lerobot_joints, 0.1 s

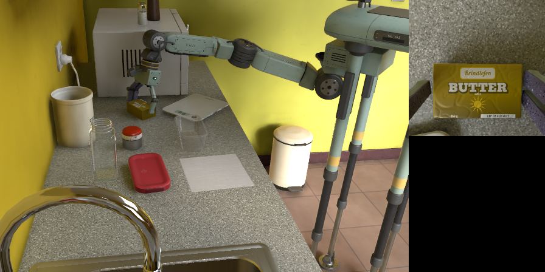R joints -27 106 -92 39 -75 86 -13, 706 561 30, 5 27 -96, 98 -18 1, 112. Torso joints 584. Camera -315 1574 647, 52 -72 -46, -80 -60 4
{"j1.pos": -26.6, "j2.pos": 106.0, "j3.pos": -92.3, "j4.pos": 38.8, "j5.pos": -74.7, "j6.pos": 85.6, "j7.pos": -13.3, "grip.pos": 93, "t1.pos": 583.8}

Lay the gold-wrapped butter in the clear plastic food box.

{"j1.pos": -26.3, "j2.pos": 105.8, "j3.pos": -92.4, "j4.pos": 39.5, "j5.pos": -74.8, "j6.pos": 85.2, "j7.pos": -13.0, "grip.pos": 93, "t1.pos": 583.8}
